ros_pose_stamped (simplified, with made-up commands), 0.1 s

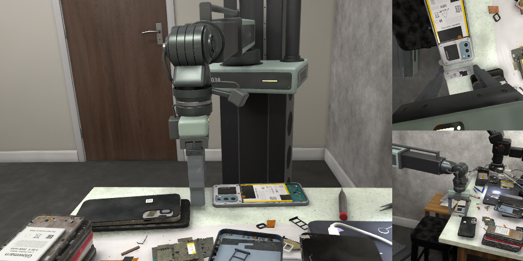R 764 143 18, 0 0 -100, 93 38 0, 79. Camera 1273 392 303, -86 -42 -29, -42 91 -5
pose: {position: {x: 0.7637, y: 0.1428, z: 0.0182}, orientation: {x: -0.557, y: -0.830, z: -0.002, w: 0.001}}
gripper: {position: 0.0792}

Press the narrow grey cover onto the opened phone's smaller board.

pose: {position: {x: 0.7638, y: 0.1428, z: 0.0139}, orientation: {x: -0.557, y: -0.830, z: -0.002, w: 0.001}}
